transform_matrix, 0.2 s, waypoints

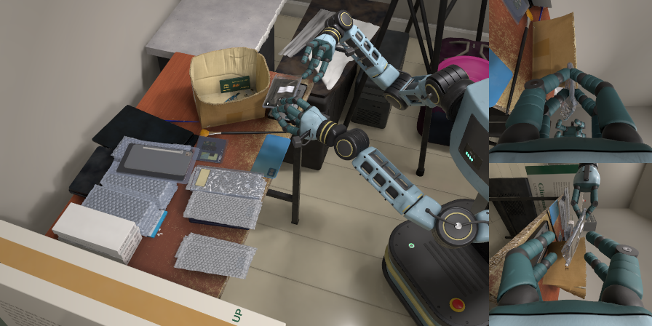R 359 -489 89, 79 61 -7, 5 4 100, 43, tips 19 -30 131, 19 30 131, -19 30 131, -19 -30 131. L 524 -352 120, 42 -91 -6, -7 -9 99, 0, tips 19 4 131, 19 -6 132, -19 -9 134, -19 10 133. Camera 990 575 1127, -23 -61 -76, -91 41 -5
right matrix: -0.615 0.054 0.787 0.359 0.789 0.042 0.613 -0.489 0.000 0.998 -0.069 0.089; gripper: 0.043; thumb: 0.019 -0.030 0.131; index: 0.019 0.030 0.131; middle: -0.019 0.030 0.131; ring: -0.019 -0.030 0.131
left matrix: 0.905 -0.068 0.419 0.524 0.413 -0.094 -0.906 -0.352 0.101 0.993 -0.057 0.120; gripper: 0.000; thumb: 0.019 0.004 0.131; index: 0.019 -0.006 0.132; middle: -0.019 -0.009 0.134; ring: -0.019 0.010 0.133

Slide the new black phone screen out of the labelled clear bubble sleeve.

right matrix: -0.684 0.040 0.728 0.375 0.729 0.037 0.683 -0.497 0.000 0.998 -0.055 0.088; gripper: 0.052; thumb: 0.019 -0.035 0.131; index: 0.019 0.035 0.131; middle: -0.019 0.035 0.131; ring: -0.019 -0.035 0.131
left matrix: 0.905 -0.068 0.419 0.524 0.413 -0.093 -0.906 -0.352 0.101 0.993 -0.057 0.120; thumb: 0.019 -0.010 0.124; index: 0.019 0.015 0.120; middle: -0.019 0.019 0.118; ring: -0.019 -0.015 0.119
